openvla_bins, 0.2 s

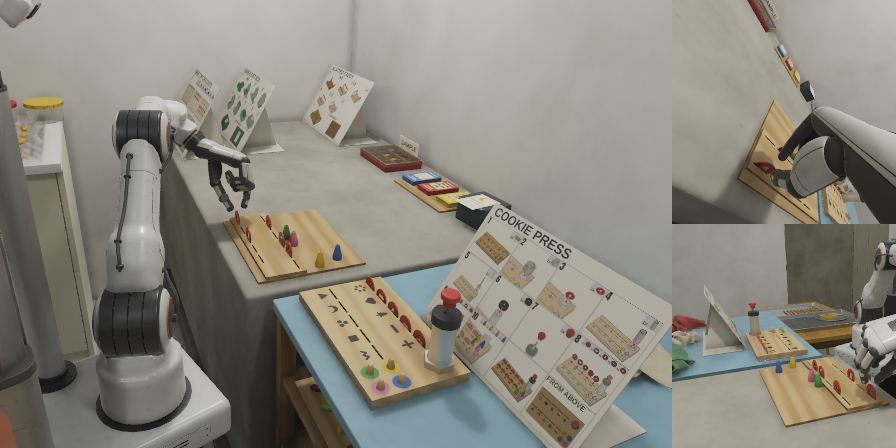R -281 -59 1520, 18 98 9, 94 -20 29, 6, tips 21 46 177, 22 86 178, 9 62 105, -14 57 94, -30 55 84. Base. Camera 1520, 6 -90 -44

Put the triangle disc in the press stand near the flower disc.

127 139 133 130 128 129 0 128 133 128 128 123 128 128 128 128 128 128 128 128 128 128 128 128 128
